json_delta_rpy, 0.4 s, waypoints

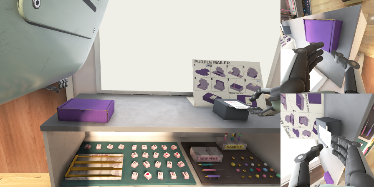R 520 -677 828, 85 16 -50, -50 -9 -86, 22, tips 0 -20 145, 23 19 147, 0 19 147, -23 19 147. L 638 182 849, -4 -64 -77, 5 77 -64, 19, tips 0 19 145, 23 -18 147, 0 -18 146, -23 -18 147. Base. Camera -57 -166 1029, 96 -4 -28, -4 -100 4

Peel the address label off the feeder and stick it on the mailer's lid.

{"right": {"position": {"x": 34.6, "y": 8.1, "z": -29.0}, "rotation": {"roll": 1.0, "pitch": -5.9, "yaw": 0.9}, "thumb": {"thumb_x": 0.0, "thumb_y": -0.6, "thumb_z": -0.2}, "index": {"index_x": 0.0, "index_y": 0.1, "index_z": 0.3}, "middle": {"middle_x": 0.0, "middle_y": 0.1, "middle_z": -0.2}, "ring": {"ring_x": 0.0, "ring_y": 0.1, "ring_z": 0.3}}, "left": {"position": {"x": 0.2, "y": -0.1, "z": -0.2}, "rotation": {"roll": -0.1, "pitch": 0.0, "yaw": 0.0}, "grip": 0.16, "thumb": {"thumb_x": 0.0, "thumb_y": 0.4, "thumb_z": 0.1}, "index": {"index_x": 0.0, "index_y": -0.3, "index_z": 0.1}, "middle": {"middle_x": 0.0, "middle_y": 0.6, "middle_z": -0.2}, "ring": {"ring_x": 0.0, "ring_y": 0.4, "ring_z": -0.3}}, "base": {"forward": -0.2, "left": 0.0, "turn_left": 0.0}}
